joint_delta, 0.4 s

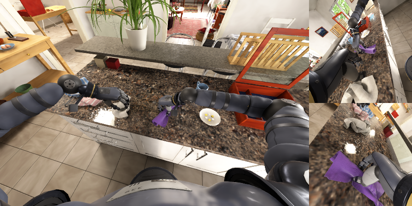R joints 65 50 -84 116 57 -49 20, 472 -96 16, 1 1 -100, 62 78 1, 26, tips 16 18 125, 22 60 127, 5 59 126, -13 52 123, -28 52 109. L joints 66 60 -70 113 113 -53 -46, 446 127 123, 2 -24 -97, -7 97 -25, 25, tips 15 -27 125, 21 -67 126, 4 -67 126, -12 -68 122, -27 -69 109. Torso joints 751. Base. Head -6 52. Camera 124 -7 546, 62 -6 -78, -10 -100 0

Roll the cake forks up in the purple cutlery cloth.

R498499499496501502497483t501533491i498483494m500491496r501495498l500500500 L501499500498500499500500t500500500m500500500r500500500l500500500 B500500500
